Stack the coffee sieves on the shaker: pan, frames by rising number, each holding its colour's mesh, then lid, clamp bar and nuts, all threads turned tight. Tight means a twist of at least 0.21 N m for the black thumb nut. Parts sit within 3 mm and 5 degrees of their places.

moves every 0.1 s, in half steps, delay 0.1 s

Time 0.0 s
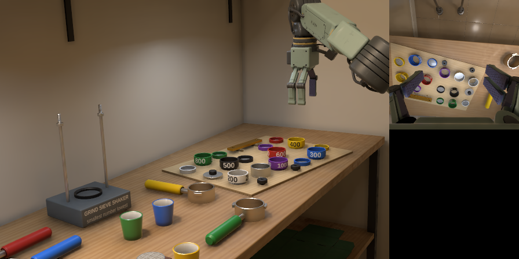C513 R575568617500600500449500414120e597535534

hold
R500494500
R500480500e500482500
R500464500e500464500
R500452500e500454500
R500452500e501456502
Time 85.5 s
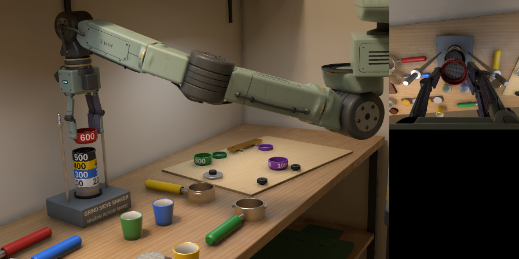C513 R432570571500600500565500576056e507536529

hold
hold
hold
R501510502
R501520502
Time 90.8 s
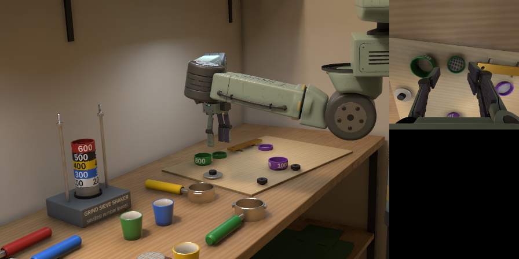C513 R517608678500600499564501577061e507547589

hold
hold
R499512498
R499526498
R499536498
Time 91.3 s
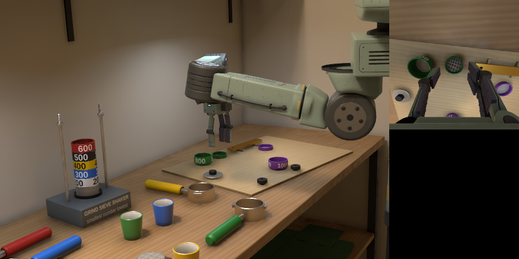C513 R517609679500600499565501576061e507548589

R500536500
R500528500
R500518500
R500510500
R500504500500500500481
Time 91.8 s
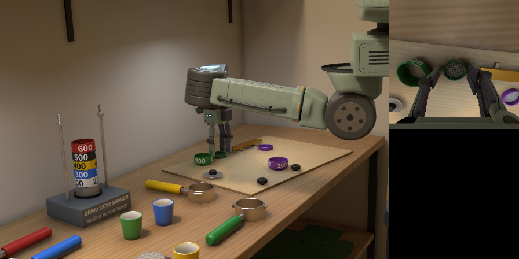C513 R517617679500600499565501576061e506552589

hold
hold
hold
hold
hold
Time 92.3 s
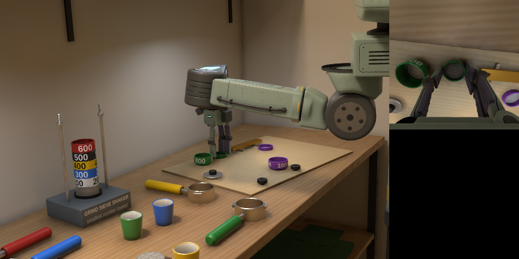C513 R517618679500600499565501576050e506552589

R500486500
R496470498
R488458488
R479454473500500500490
R466458455
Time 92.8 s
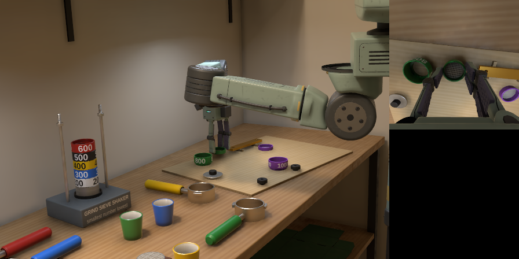C513 R516613678500600499565501576049e506549588

R454472443
R455488445
R461498451
R472504465
R482506478
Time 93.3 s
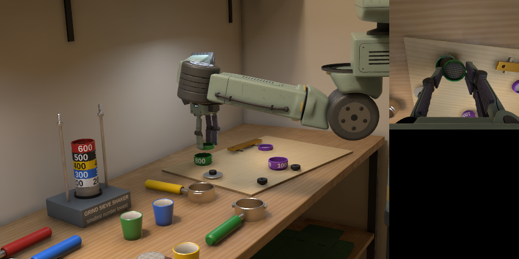C513 R506606665500600500565500576049e502546574

R492504491
R498502497
hold
hold
R501506502
R501514502
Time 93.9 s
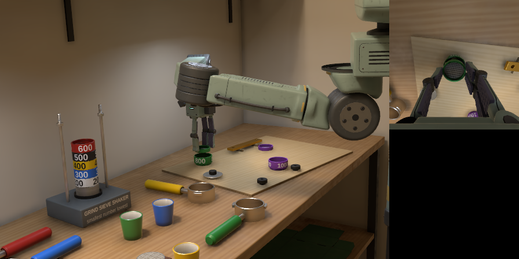C513 R504607662500600499565501576049e502546572

R500518500
R500518500
R500514500
R500510500
R500506500
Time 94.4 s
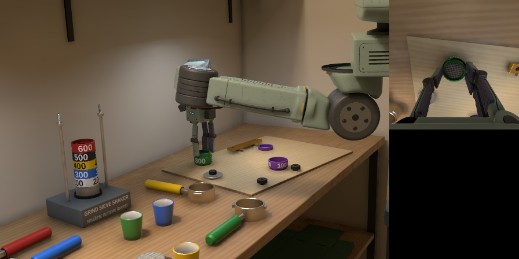C513 R504611662500600499565501576049e501548572

hold
hold
hold
R500500500500498500519
hold
hold
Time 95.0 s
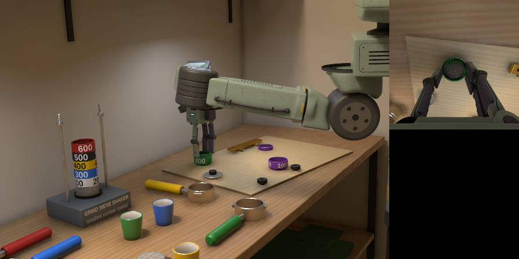C513 R504612662500600499564501577050e501548572

hold
hold
hold
R500508500
R500518500500502500500
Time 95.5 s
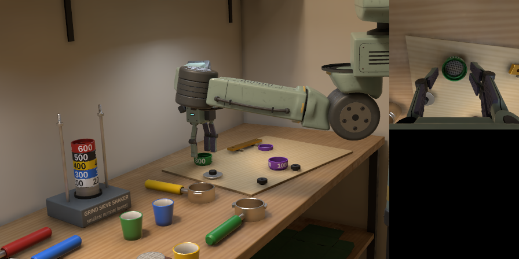C513 R504612662500600499564501577068e501548572

R500520500
R500516500
hold
R500502500500500500481
hold
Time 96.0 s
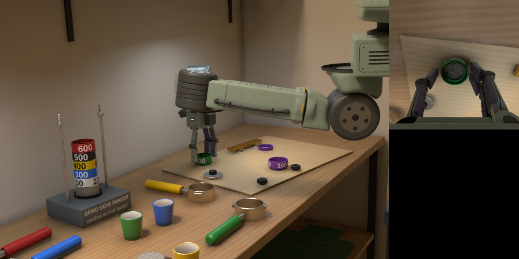C513 R504616662500600499565501576068e501550572

R500500500500498500500
hold
hold
hold
R499484498500500500491
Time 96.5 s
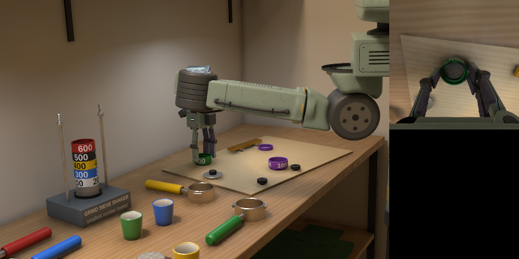C513 R504616662500600499564501577057e501550572

R496466493
R482448471
R467440445
R452438419
R445442405e498482408
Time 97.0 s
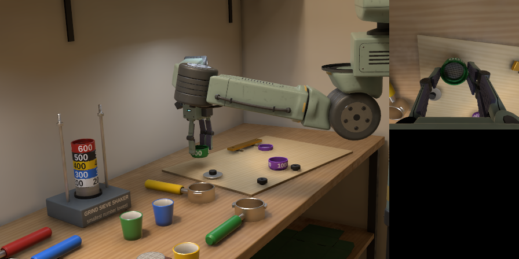C513 R500606656499600500564501577056e501545566

R442450400
R440454401
R439454399
R438454397
R438458397
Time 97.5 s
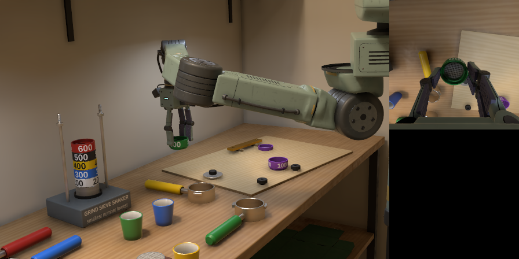C513 R485592629500600500564500577056e502540541

R438458397
R438460397
R440460396
R439462394
R437464395
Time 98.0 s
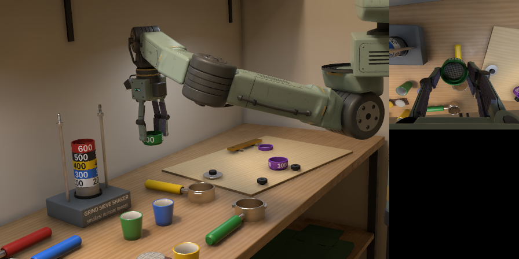C513 R469581602500600500564500577056e508537523

R439464399
R440466401
R446470414
R446472425
R443476443
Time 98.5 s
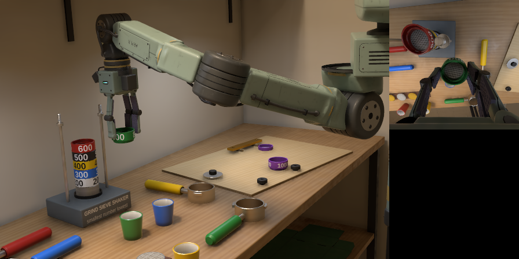C513 R453572576500600500564500577056e513535513

R440482462
R441488487
R444492508499502503500
R449494524
R459498529
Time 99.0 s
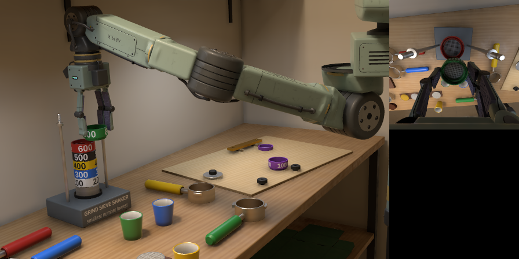C513 R438567567500600500564500577056e510534521

R466500530
R475500524
R486500515
hold
hold
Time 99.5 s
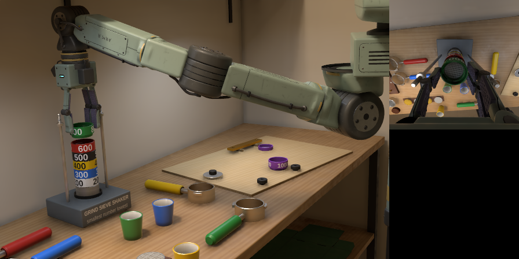C513 R430567573500600500565501576056e506534533

hold
R500506500
R503514501
R502520499
R500520500
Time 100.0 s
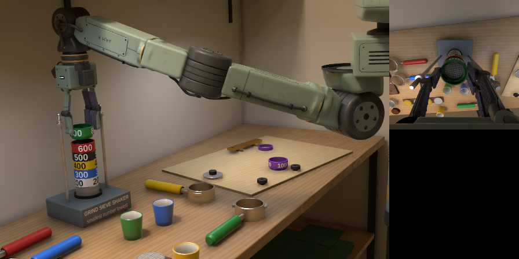C513 R430568573499600500565501576056e506534532

R500516500
R500512500
hold
hold
hold
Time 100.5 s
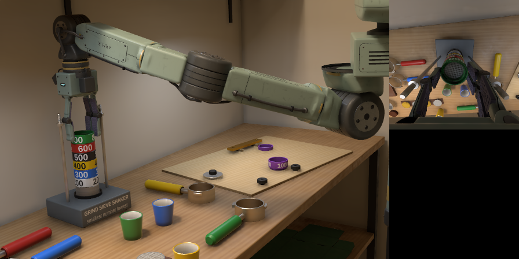C513 R430572573499600500565501576056e506536531

R500500500500498500510
R500500500500498500507
hold
hold
hold
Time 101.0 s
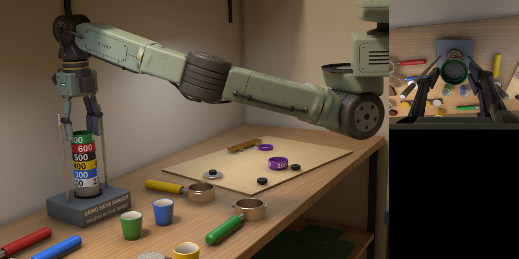C513 R430572573499600500564501577064e506536531

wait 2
R507490496
R514482489
R527482479
R538492475
R546502479
R551506492
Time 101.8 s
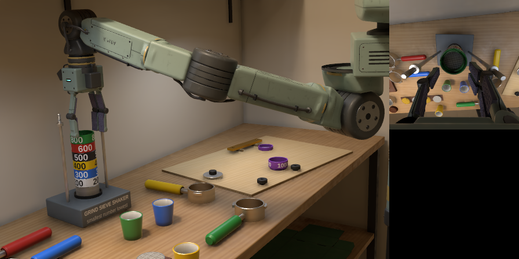C513 R435569569499600499564501577064e509535523

R555510509
R558512526e510512470
R562516545e507514480
R564520560501500497497e502508492
R569522573
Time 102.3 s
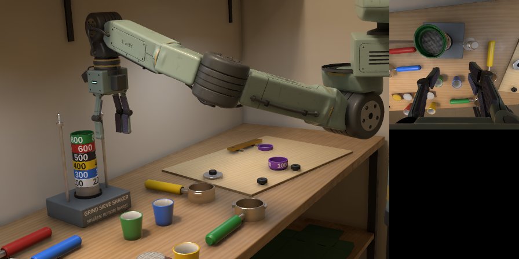C513 R450572573499600499564501577064e513536513

R576524583
R582528593
R583528595
R582528593
R583528595
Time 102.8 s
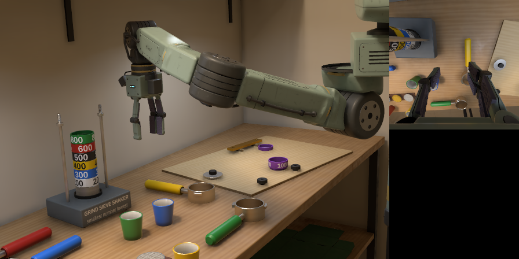C513 R470579595499600499564501577061e511536517

R581528596
R585528598
R583528595
R582528593
R583528595e482506583
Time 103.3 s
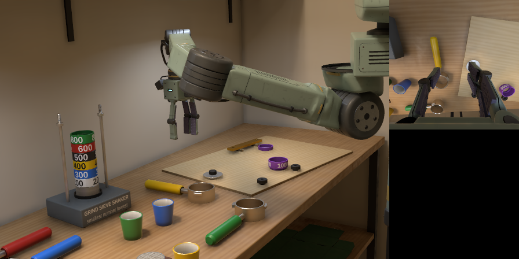C513 R492586621499600499564501577061e506535532

R584528597e485508588
R582528593
R582526593
R582526593
R582528593
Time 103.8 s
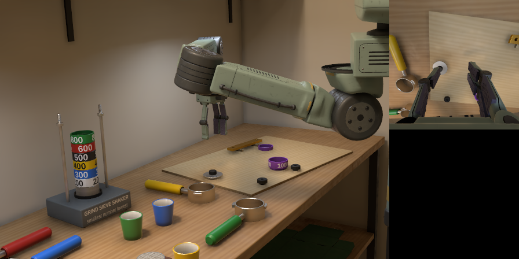C513 R514594646500600499564501577061e503536557

R583528595
R583528595
R583528595
R582528593
R581526592503502501500
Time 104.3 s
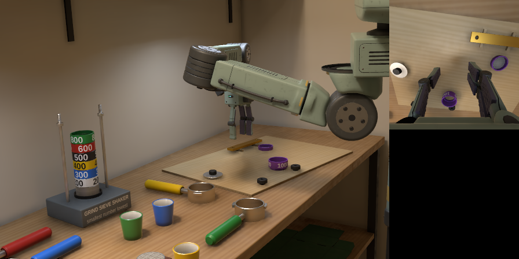C513 R536601671500600499564501577061e508538586

R574524584
R562522572
R549518559
R535512542
R523506526
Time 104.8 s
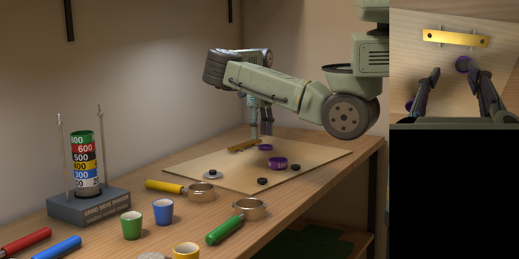C513 R555608692499600499565501576061e520542609

R510502513
R502502503500500500500
R497500499
hold
hold
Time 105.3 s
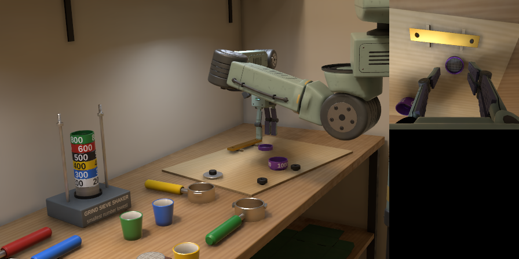C513 R558609695499600499564501576061e523543613

hold
R500512500
R500526500
R500536500
R500536500
R501528502
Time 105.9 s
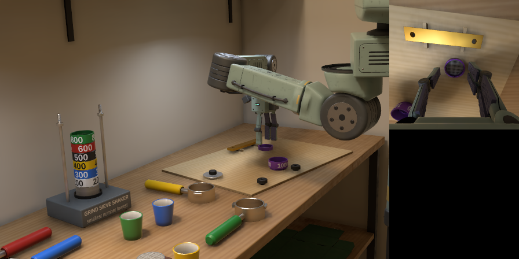C513 R558614695499600499565501576061e522545613

R500520500
R500510500
R500504500500500500481
hold
hold
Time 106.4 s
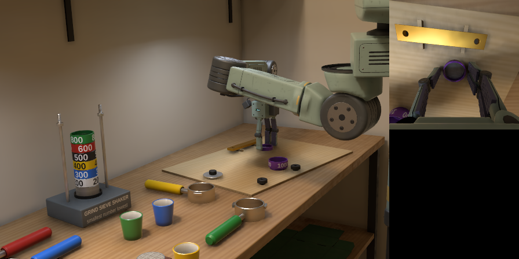C513 R558618696499600499565501576059e522548613

hold
hold
hold
R501484497
R499468491
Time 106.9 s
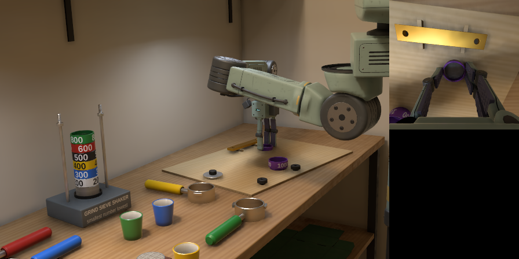C513 R558618695499600499565501576049e522548613

R500458469e482484474
R503458442e470476455
R504464414e461470435
R504470390
R504482379
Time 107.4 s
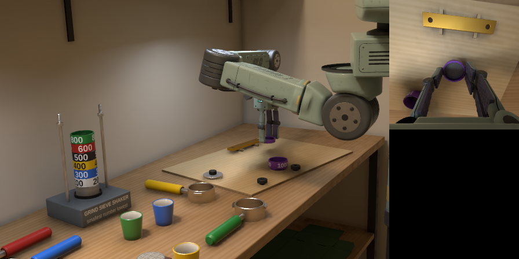C513 R558608681499600500565500576049e517542604

R503488377
R504496383
R506502389
R504506409
R502508426
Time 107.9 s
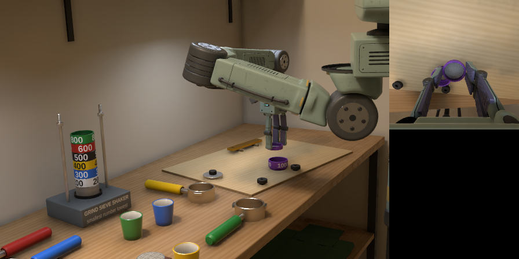C513 R559606651499600500565500576049e507536581

R502508445
R501506467
R501502486
hold
R500500500
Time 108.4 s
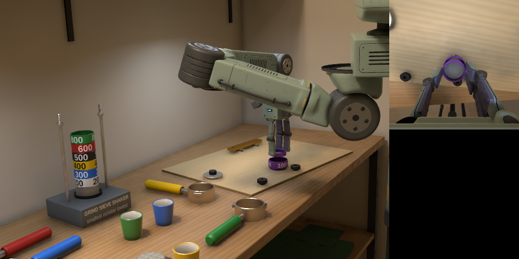C513 R560607641499600500565501576049e505535571

hold
R500502500
R500506500
R501512502
R501518502
R500520500
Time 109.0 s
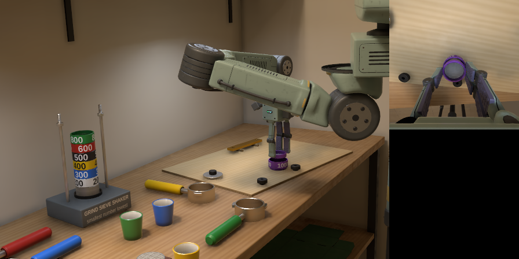C513 R560609641500600499565501576049e505536571

R500516500
R502510499
hold
hold
hold
R498500501500500500520
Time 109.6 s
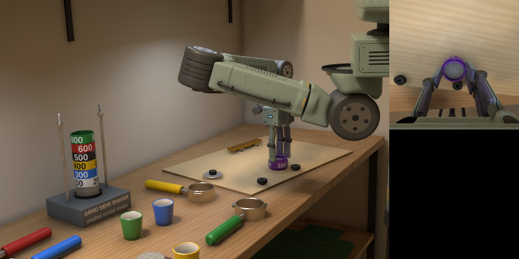C513 R560612641499600499564501576049e504537572

hold
R500500500
hold
hold
hold
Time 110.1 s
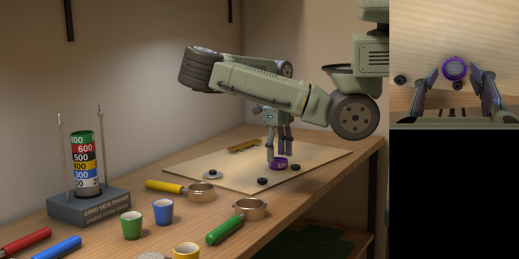C513 R560612641500600499564501576069e504537572

R500508500
R500518500e494516501
R500520500
R500514500
R500506500
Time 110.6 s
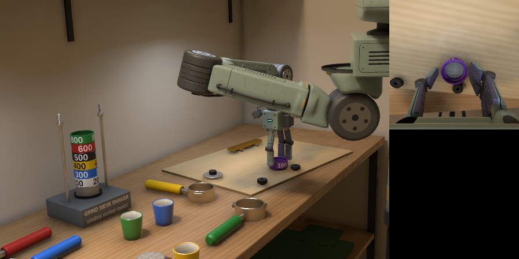C513 R560615641500600499564501576069e504539572

R500502500500500500480
hold
hold
hold
R500500500500498500500
